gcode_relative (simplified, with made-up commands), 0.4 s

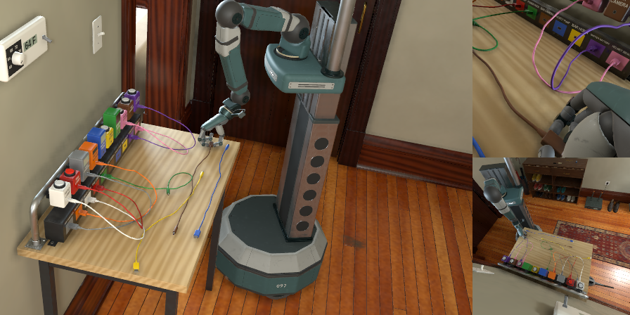R 383 189 -2, 1 37 -93, 100 0 1, 7, tips 17 31 106, 18 61 108, 6 44 68. Base. Camera 753 2053 1216, -21 -81 -55, -98 18 11

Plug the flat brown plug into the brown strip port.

G91 G1 X0.5 Y-3.2 Z0.3 A-16.8 B-0.3 C21.4 S5.4
M100 (thumb) 0.1 0.3 -0.3
M100 (middle) 0.0 -0.3 1.7
